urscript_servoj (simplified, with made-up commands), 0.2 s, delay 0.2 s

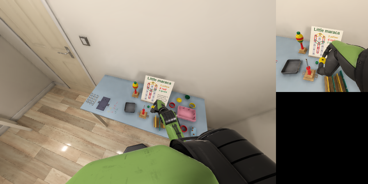R joints -22 11 128 -62 55, 397 -187 224, 27 36 -89, 79 -61 0, 12, tips 18 28 107, 17 65 108, 7 44 65, -10 42 58. Torso joints 899. Base. Head -12 55. Camera 121 -15 863, 56 -12 -82, -21 -98 0
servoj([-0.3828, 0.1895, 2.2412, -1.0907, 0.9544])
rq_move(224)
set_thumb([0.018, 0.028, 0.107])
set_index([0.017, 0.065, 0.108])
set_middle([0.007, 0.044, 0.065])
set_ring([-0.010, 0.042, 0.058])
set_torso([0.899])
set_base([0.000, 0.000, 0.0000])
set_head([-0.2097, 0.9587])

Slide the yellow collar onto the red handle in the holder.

servoj([-0.3122, 0.0758, 2.1825, -1.0965, 0.8073])
rq_move(255)
set_thumb([0.018, 0.030, 0.105])
set_index([0.018, 0.060, 0.106])
set_middle([0.007, 0.044, 0.066])
set_base([0.000, 0.000, -0.0004])
